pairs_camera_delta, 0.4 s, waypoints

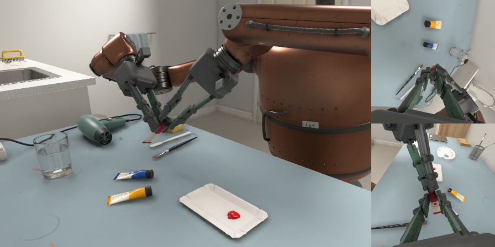R -69 -1 712, 44 81 -40, -61 -5 -79, 24. L -35 -15 688, -65 62 44, -74 -65 -17, 20. Camera 348, -4 -94 -33

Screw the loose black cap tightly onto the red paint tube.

R: position x=+0 y=+0 z=+0 rotation rx=+0.0 ry=+0.0 rz=+0.0 grip=-6 | L: position x=+1 y=+1 z=-1 rotation rx=-33.9 ry=+32.7 rz=+23.3 grip=-3
